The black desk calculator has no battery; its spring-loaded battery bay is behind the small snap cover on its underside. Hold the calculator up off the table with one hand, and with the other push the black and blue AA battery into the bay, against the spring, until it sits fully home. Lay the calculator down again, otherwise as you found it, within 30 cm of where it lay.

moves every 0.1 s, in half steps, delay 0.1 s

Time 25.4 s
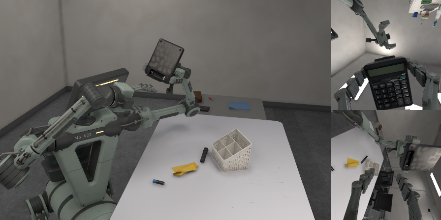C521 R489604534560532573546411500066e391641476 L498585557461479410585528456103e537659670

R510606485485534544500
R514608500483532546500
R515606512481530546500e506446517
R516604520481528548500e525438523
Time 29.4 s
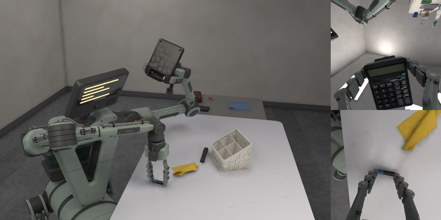C521 R500691550505599512593500463049e425621498 L498585557461479410585528456103e537659670

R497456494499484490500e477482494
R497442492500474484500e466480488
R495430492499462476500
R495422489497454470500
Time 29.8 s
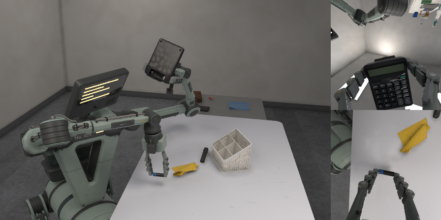C521 R500682549511599513596492475049e420618497 L498585558461479410585528456103e537659670

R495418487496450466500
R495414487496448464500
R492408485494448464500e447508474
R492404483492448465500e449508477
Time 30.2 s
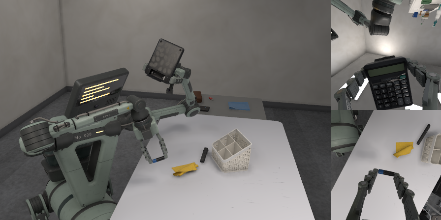C521 R498661546533592519592464517049e409619490 L498585557461479410585528456103e537659670

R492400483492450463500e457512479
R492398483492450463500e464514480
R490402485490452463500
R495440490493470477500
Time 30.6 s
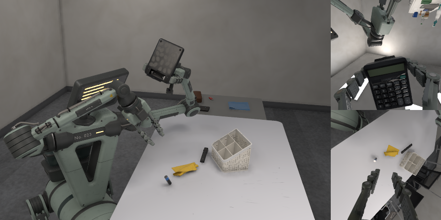C521 R496638542549582530564443551038e399621485 L498585558461479410586528456103e537659670

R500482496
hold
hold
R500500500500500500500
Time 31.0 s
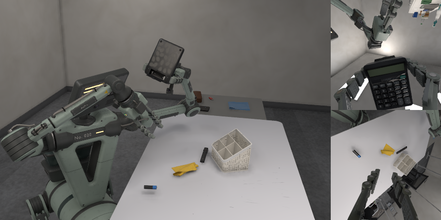C521 R496633541552579533555440558038e397622484 L498585557461479410585528456103e537659670

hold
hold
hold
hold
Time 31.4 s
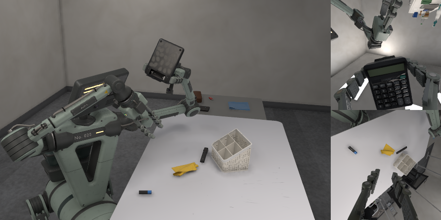C521 R496633541552579533555440558038e397622484 L498585557461479410585528456103e537659670

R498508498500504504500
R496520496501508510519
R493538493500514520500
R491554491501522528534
